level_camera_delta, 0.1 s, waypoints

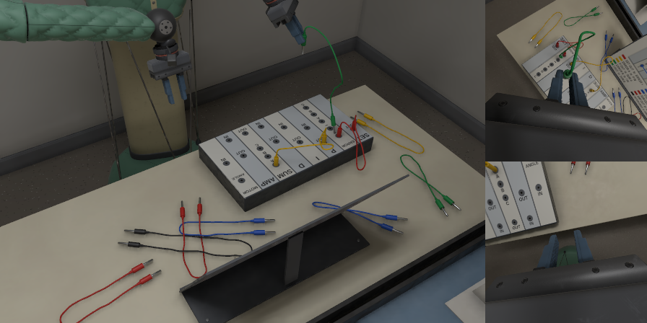R -188 905 1197, 16 95 -27, -85 0 -52, 29. L 160 756 1272, 54 82 -16, -28 0 -96, 13. Camera 1938, 0 70 72, 100 0 0

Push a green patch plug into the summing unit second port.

R500500500500500500500 L456584441500501499487
